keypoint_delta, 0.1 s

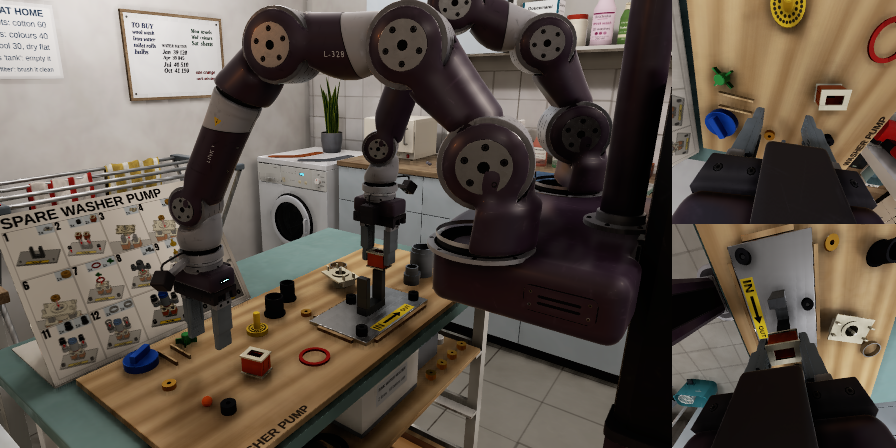R 84 351 929, 0 100 0, -78 0 62, 42. L -214 405 713, 0 100 1, 82 0 -57, 55. Base. Camera 482, 0 29 96, 100 1 0

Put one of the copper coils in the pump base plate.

R501507500492499506508499494 L539495496510500502491500498 B500500500
